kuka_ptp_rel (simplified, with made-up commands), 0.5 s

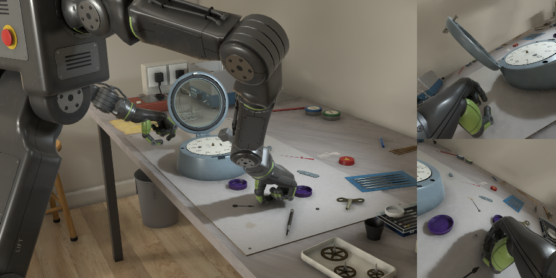R joints 13 82 -74 108 -25 -29 132, 326 -397 -4, 11 22 -97, 95 -31 4, 0, tips 17 40 107, 19 53 109, 6 44 74, -10 40 66, -21 40 59. L joints 49 40 -97 99 -13 -25 92, 449 45 25, 16 -34 -93, -83 47 -31, 3, tips 17 -34 107, 18 -60 107, 6 -43 74, -10 -40 66, -21 -39 59. Torso joints 470. Base. Camera -638 -989 554, 74 59 -33, 61 -79 -4

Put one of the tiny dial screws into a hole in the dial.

R: PTP_REL {A1 -0.03, A2 0.03, A3 0.00, A4 0.05, A5 -0.09, A6 -0.04, A7 0.08}
R: SET_index({index_x -0.2, index_y -1.6, index_z -1.3})
R: SET_middle({middle_x 0.0, middle_y 0.0, middle_z -2.0})
R: SET_ring({ring_x 0.0, ring_y 0.0, ring_z -1.9})
R: SET_little({little_x 0.0, little_y 0.0, little_z -1.2})
L: PTP_REL {A1 -0.03, A2 0.04, A3 0.01, A4 0.07, A5 -0.04, A6 -0.04, A7 0.00}
L: GRIP(2.9)
